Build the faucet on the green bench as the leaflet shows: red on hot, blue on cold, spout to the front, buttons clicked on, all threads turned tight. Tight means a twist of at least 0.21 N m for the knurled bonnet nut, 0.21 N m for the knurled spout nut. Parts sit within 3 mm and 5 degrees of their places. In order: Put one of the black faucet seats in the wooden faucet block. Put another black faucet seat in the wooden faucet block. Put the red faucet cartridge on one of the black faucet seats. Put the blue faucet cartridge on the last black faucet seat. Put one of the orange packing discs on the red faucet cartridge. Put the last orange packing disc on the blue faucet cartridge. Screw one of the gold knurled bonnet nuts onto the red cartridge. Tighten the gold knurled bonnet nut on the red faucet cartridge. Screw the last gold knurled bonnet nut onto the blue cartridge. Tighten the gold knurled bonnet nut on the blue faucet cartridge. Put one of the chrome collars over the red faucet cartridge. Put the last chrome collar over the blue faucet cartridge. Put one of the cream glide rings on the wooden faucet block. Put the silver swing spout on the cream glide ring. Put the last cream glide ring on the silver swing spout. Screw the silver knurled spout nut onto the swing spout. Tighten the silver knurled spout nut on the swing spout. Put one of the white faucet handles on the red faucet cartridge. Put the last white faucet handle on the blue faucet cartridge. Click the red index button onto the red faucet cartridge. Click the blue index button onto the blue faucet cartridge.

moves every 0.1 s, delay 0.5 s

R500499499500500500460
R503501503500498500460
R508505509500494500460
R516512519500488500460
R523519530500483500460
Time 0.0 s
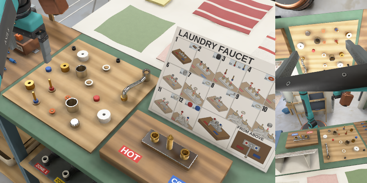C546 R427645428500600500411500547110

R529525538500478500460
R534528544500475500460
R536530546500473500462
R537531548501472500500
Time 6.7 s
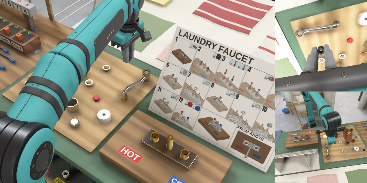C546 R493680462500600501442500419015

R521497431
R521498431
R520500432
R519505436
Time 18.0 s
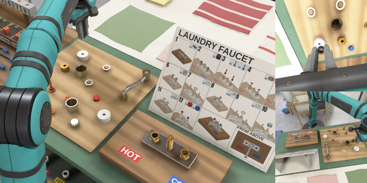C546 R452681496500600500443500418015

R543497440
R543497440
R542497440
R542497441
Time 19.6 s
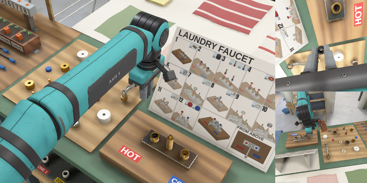C546 R508679419499600500443500418015

R535511451
R526515465
R516517478
R507512489
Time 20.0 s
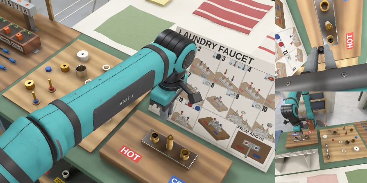C546 R522679400499600501443500418015

hold
R500501498
hold
hold
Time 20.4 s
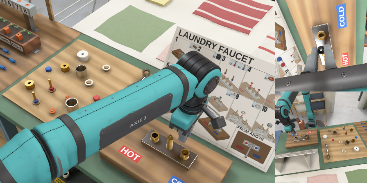C546 R533683386499600500443500418015

hold
R499499500
R498500501
hold
hold
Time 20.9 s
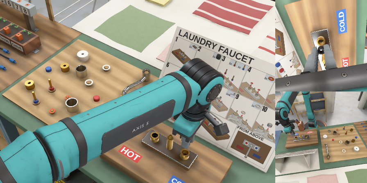C546 R534685384500600500443500418015

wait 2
R499504499
R499510499
R499518499
R499522499
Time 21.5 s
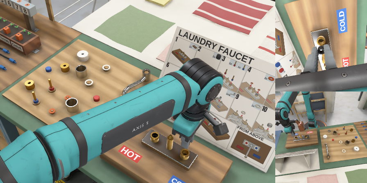C546 R534686384500600500443500418015

R499521499
R499517499
R499510500
R499506500
R499503500
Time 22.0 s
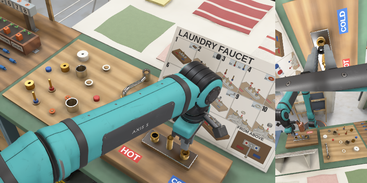C546 R534689384500600500443500418015

R499502499
R499501499
R499501499
hold
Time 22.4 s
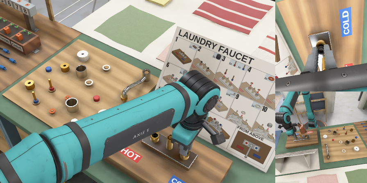C546 R534695384500600500443500418015

hold
hold
R499499500500500500510
R499499500500500500509
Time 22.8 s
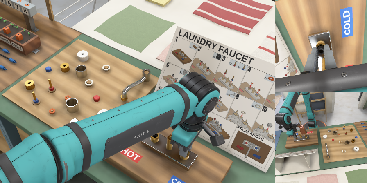C546 R534696384500600500443500418015

hold
hold
hold
hold
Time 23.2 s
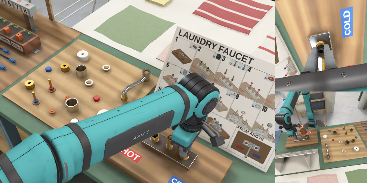C546 R534697384500600500443500418015

R499490499
R499479499
R496463501
R491453505500500500495
R476454515
R462463525
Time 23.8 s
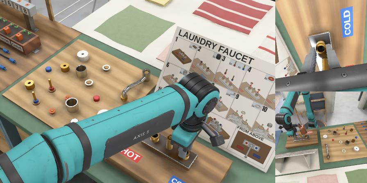C546 R534696384500600500443500418024

R449477534
R444488538
R441496539
R441501540
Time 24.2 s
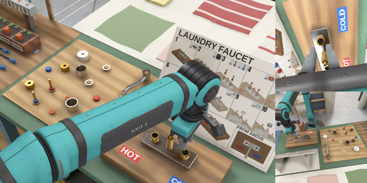C546 R532685385500600500443500418019

R441502540
R441503540
R441502540
R440503540
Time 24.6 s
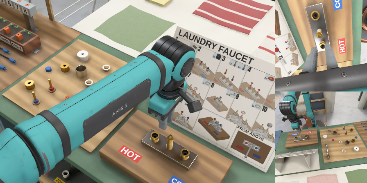C546 R517678396500600499442500418019

R440503540
R440503540
R441503540
R441503540
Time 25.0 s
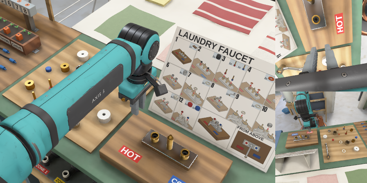C546 R498678409500600499442499418019

R441503540
R441503540
R441502540
R441503540
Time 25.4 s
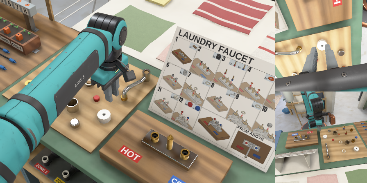C546 R479679422500600499443500418019

R441503540
R441505540
R441508540
R443514539
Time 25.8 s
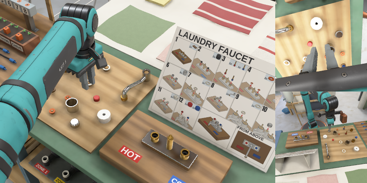C546 R460680435500600499442500418019

R450522534
R459529528
R473529518
R484525510
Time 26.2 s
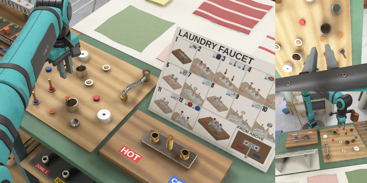C546 R441682449500600499443500418019

R494516503
hold
R500502499501500500500
hold
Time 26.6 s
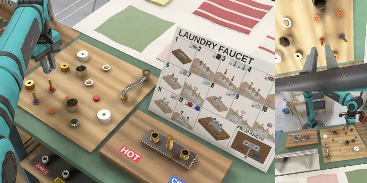C546 R425689460500600499443500418019

hold
hold
hold
hold
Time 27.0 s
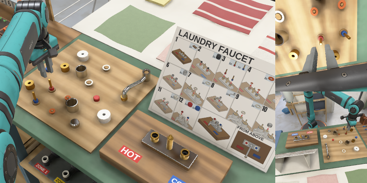C546 R422694462500600499443500418019

R501498498
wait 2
R501506498
R501514499
R501524499
R501528499
R501527498
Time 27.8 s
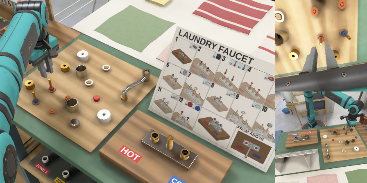C546 R422694461500600500442500418019

R501520498
R501513498
R500507499
R500503499
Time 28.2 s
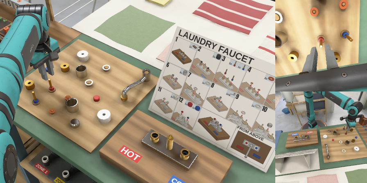C546 R422698462500600500442500418019

hold
hold
R501499499500500500481
hold
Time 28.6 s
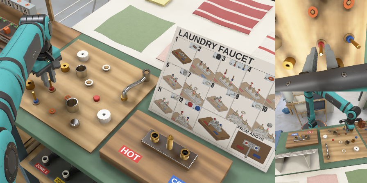C546 R423706461500600500442500418019

hold
hold
hold
hold
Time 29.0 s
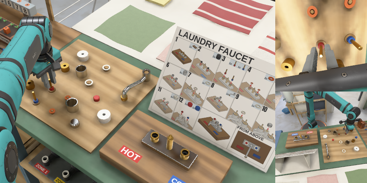C546 R423707461500600500442500418019

R500489499
R500478499
R501460498
R503447497
R510438492
R519437485
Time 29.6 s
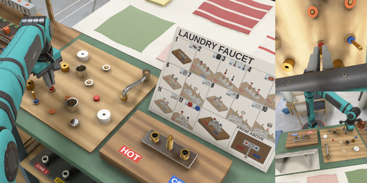C546 R423707461500600500442500418007

R532444476
R543455469
R552469463
R556480460
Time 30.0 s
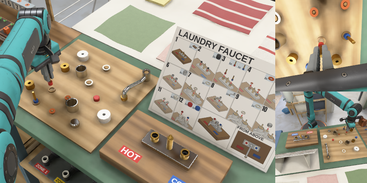C546 R423698461500600500443500418007

R559489458
R560494458
R560496457
R560497457
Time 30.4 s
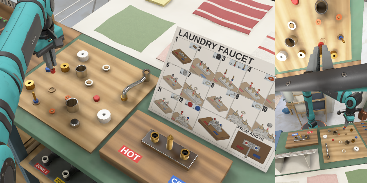C546 R431679455500600500443500418007

R560497457
R560498457
R560498457
R560498457
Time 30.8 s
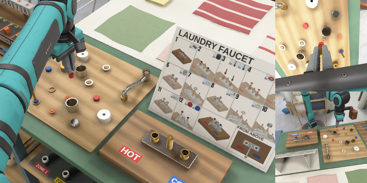C546 R450674443499600500442500418007

R560498457
R560497458
R560498458
R560501458
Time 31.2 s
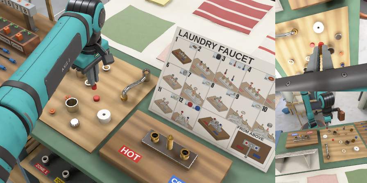C546 R469673429499600500443500418007

R556506460
R550512464
R536516474
R523517483
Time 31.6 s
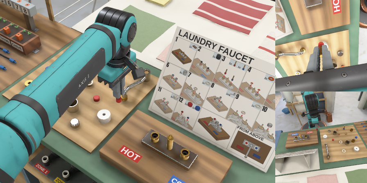C546 R489673415499600501443500418007

R511513492
hold
hold
hold
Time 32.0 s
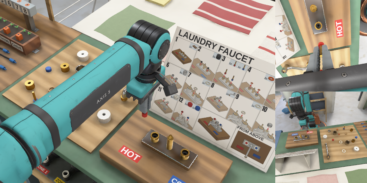C546 R507674403499600501442500418007

hold
hold
R499499499
R498499500
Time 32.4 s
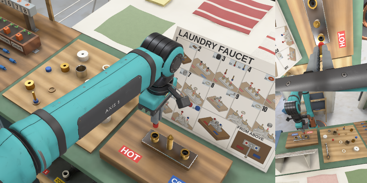C546 R513679399500600500442500418007

hold
hold
R499499499
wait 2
R500505499
R500511499
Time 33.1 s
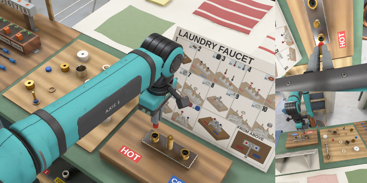C546 R513679399500600500442500418007

R500519499
R499523499
R499521499
R499516499
R499510499
R499506500
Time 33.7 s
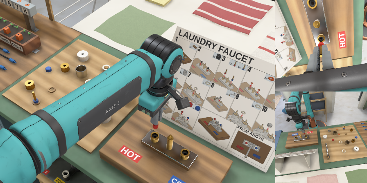C546 R513681399500600500442500418007

R499503500
R499502500
R500502499
R500502499
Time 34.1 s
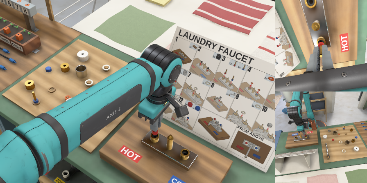C546 R513688399500600500442500418007

hold
hold
hold
R499500499
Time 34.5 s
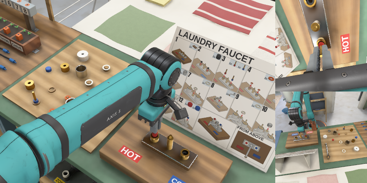C546 R513690399500600500442500418007

R499502499
R499503499
R499503499
hold
R499500499500500500510
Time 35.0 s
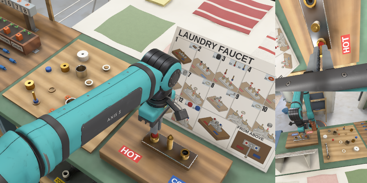C546 R513690399500600500442500418007

R499500499500500500509
hold
hold
hold
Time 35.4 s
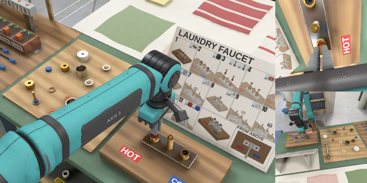C546 R513692399500600500442500418007

R500498500
hold
hold
R499499499
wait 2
R499489499
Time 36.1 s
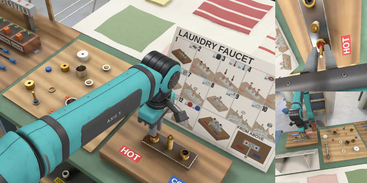C546 R513692399500600500442500418016

R498478500
R487466505
R474461511500500500503
R456467519
R444477525
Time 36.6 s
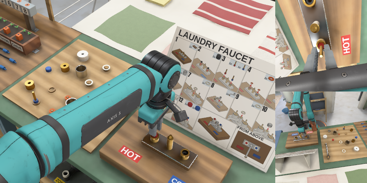C546 R513692399500600500442500418016

R436490529
R433497530
R432502531
R432503531
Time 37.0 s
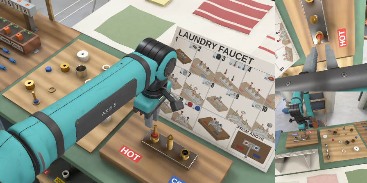C546 R508682401500600500442500418019

R432504531
R432504531
R432504531
R432503531
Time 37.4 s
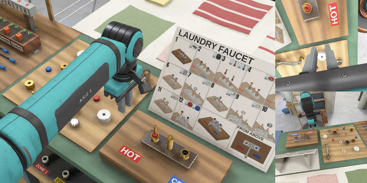C546 R488678410501600499442500418019

R432503530
R432503530
R432504531
R432505531
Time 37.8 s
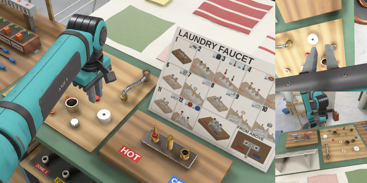C546 R466679421501600499442500418019

R433509531
R434513530
R441522526
R450529522
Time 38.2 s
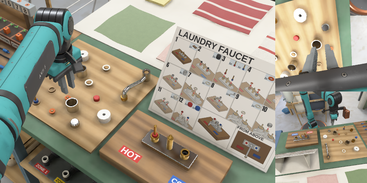C546 R444680431501600500442500418019

R466531515
R481527508
R492517503
R498508500
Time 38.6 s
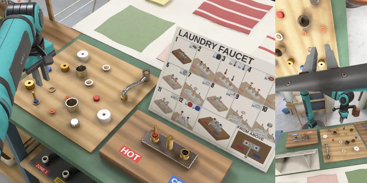C546 R423683441501600499442500418019

hold
hold
hold
hold
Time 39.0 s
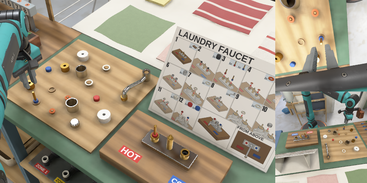C546 R412693446501600499443500418019

hold
R501498498
R502498498
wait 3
R500506499
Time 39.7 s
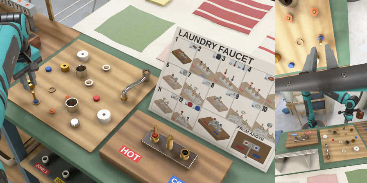C546 R411694446500600500443500418019

R500514499
R500524499
R501529499
R501527498
R501521498
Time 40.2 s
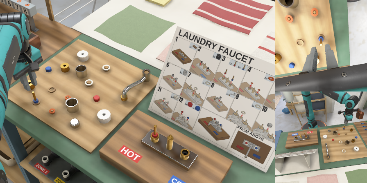C546 R412694446500600500442500418019

R500514498
R500508499
hold
hold
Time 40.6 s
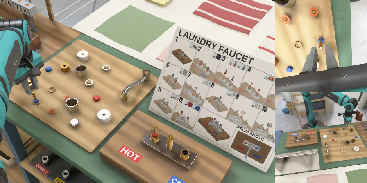C546 R412701446500600500442500418019

hold
R501499499500500500481
hold
hold
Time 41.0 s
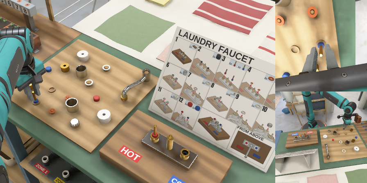C546 R412707446500600500442500418019

hold
hold
hold
R500489499
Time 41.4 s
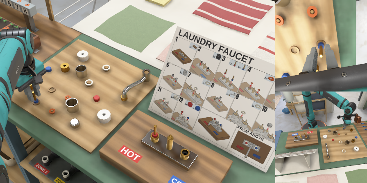C546 R412707446500600500442500418016

R500477499
R501459498
R504445497
R512437493
R523436487
R537445480
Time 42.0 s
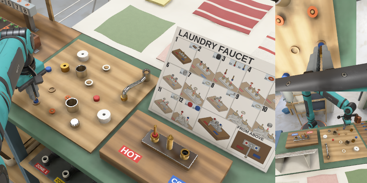C546 R412707446500600500442500418007

R549457474
R558471469
R563482467
R565490465
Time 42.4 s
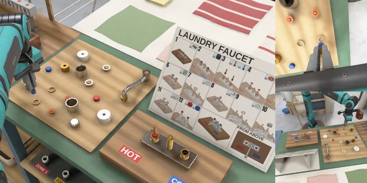C546 R413692446500600500443500418007

R566495465
R566497465
R566498465
R566498465
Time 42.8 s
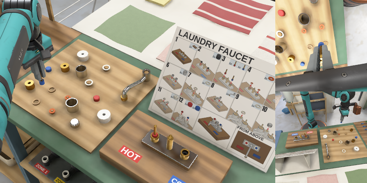C546 R427677439499600500443500418007

R566498465
R567498465
R567498465
R567498465
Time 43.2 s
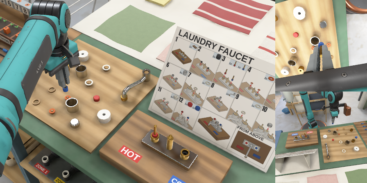C546 R448674428499600500442500418007

R566498465
R566498465
R566498465
R567498465
